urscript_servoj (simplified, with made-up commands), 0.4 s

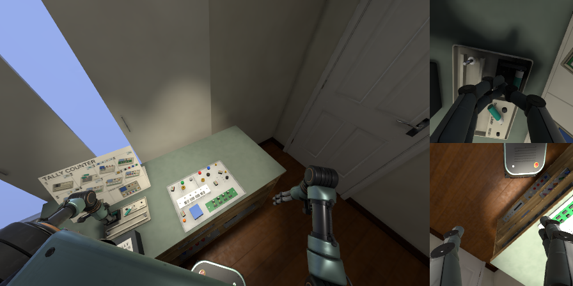R joints 9 5 106 5 -115 -89, 452 -259 1014, 0 0 -100, 0 100 0, 126, tips 0 -75 146, 12 74 147, -12 74 147. L joints -21 52 63 65 -55 -156, 240 623 826, 0 0 -100, 64 77 -1, 0, tips 0 2 144, 12 -3 146, -12 -4 145. Torso joints 902. Base. Head 14 46. Camera 131 21 1664, 68 16 -72, 23 -97 0
right: servoj([0.1654, 0.0858, 1.8478, 0.0942, -2.0111, -1.5446])
right: rq_move(0)
right: set_thumb([0.000, -0.075, 0.146])
right: set_index([0.012, 0.074, 0.147])
right: set_middle([-0.012, 0.074, 0.147])
left: servoj([-0.3657, 0.9045, 1.0989, 1.1268, -0.9538, -2.7160])
left: rq_move(255)
left: set_thumb([0.000, 0.002, 0.144])
left: set_index([0.012, -0.003, 0.146])
left: set_middle([-0.012, -0.004, 0.145])
set_torso([0.902])
set_base([0.000, 0.000, 0.0000])
set_head([0.2369, 0.8012])

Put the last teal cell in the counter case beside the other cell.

left: servoj([-0.3821, 0.9183, 1.1269, 1.1347, -0.9574, -2.4293])
left: rq_move(227)
left: set_thumb([0.000, 0.019, 0.145])
left: set_index([0.012, -0.017, 0.147])
left: set_middle([-0.012, -0.018, 0.147])
set_base([0.000, 0.000, 0.0001])
